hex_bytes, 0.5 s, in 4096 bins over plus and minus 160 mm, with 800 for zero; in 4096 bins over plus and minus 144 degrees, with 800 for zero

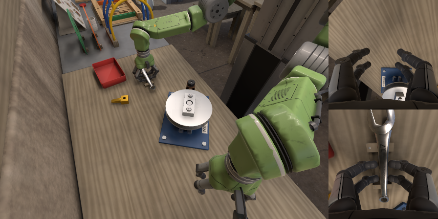R -98 610 663, 0 100 0, 91 0 42, 20, tips 18 -18 131, 18 18 131, -18 18 131, -18 -18 131. L 134 441 91, 0 100 0, -98 0 17, 62, tips 18 39 147, 18 -39 146, -18 -39 146, -18 39 146. Base. Camera 1416, 0 80 60, 100 0 0

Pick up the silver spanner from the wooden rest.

800800800800800800FEF8008227EB8007A47D88007AC7DB8008577DA800800800800800800820800800800800800800800800800800800800800800800
